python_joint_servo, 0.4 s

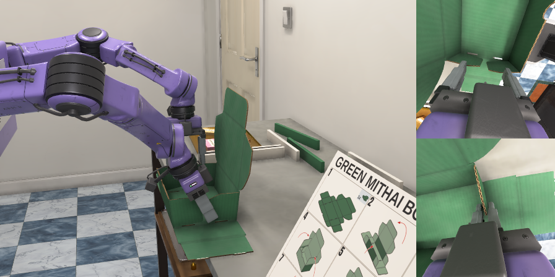R joints 103 32 51 96 -95 -54 89, 590 -155 28, 42 1 -91, 2 -100 0, 15. L joints 101 22 65 77 -49 -80 -17, 572 82 87, 1 -10 -100, -100 -2 0, 84. Torso joints 758. Base. Camera 376 -1270 539, 18 94 -27, 98 -20 -3
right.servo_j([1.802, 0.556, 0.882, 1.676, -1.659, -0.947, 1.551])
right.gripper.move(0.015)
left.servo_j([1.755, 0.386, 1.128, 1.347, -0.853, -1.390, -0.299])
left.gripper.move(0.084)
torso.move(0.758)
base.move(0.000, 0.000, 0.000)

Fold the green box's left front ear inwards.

right.servo_j([1.782, 0.543, 0.882, 1.649, -1.665, -0.934, 1.545])
right.gripper.move(0.000)
left.servo_j([1.742, 0.377, 1.126, 1.328, -0.854, -1.388, -0.307])
